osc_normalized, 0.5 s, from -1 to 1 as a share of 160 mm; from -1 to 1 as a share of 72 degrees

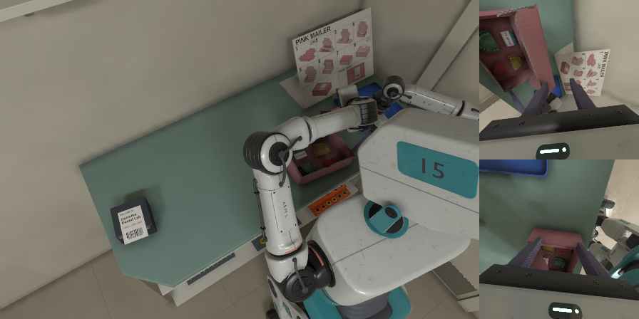R 432 -234 930, 0 35 -94, -100 -1 0, 90. L 471 -159 1120, 63 -34 -69, 74 1 67, 56. Base. Camera -43 424 1902, 48 -21 -85, -40 -92 0

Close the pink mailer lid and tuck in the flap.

[0.000, -0.002, -0.024, -0.003, 0.002, 0.009, -0.41, -0.342, -0.008, -0.298, 0.000, 0.022, 0.003, 0.13, 0.000, 0.000, 0.000]
